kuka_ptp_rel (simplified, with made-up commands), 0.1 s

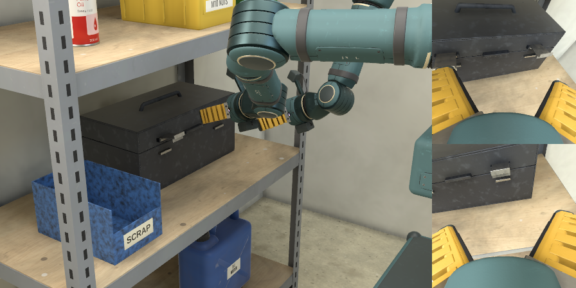R joints 18 69 9 108 1 -62 149, 640 -173 686, 90 -3 -44, -4 -100 -1, 87. L joints 20 81 37 94 0 -43 116, 694 -36 732, 84 -36 -42, -39 -92 0, 87. Torso joints 19. Camera -53 1076 1187, 53 -76 -37, -82 -57 0

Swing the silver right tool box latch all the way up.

L: PTP_REL {A1 -0.33, A2 -0.40, A3 -0.30, A4 0.08, A5 0.97, A6 0.18, A7 -0.37}
L: GRIP(86.6)
